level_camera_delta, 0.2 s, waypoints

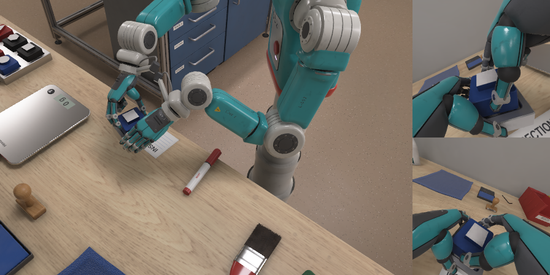R -139 566 539, 32 87 -38, -82 5 -58, 45, tips 10 3 82, 15 59 83, 4 58 82, -6 28 37, -15 27 33. L -128 596 526, -47 84 28, 61 9 78, 63, tips 9 7 81, 14 -70 82, 2 -70 83, -10 -64 81, -19 -63 70. Camera 690, 2 75 66, 100 -3 0

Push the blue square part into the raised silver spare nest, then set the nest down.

R502503500502500508485t501518498i499491500m500490498r500500500l500500500 L500499500500500500489t499469499i497524502m501518500r504507501l500500501
